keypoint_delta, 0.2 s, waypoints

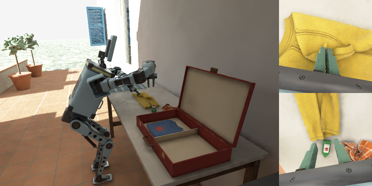R 96 473 1654, 1 100 -1, 95 -1 31, 39. L -29 638 1931, 64 74 20, 31 -1 -95, 4. Base. Camera 1480, -1 31 95, 100 3 0

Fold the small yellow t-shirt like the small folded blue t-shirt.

R509538483500500501500500501 L501500500499501495497501504 B500500500
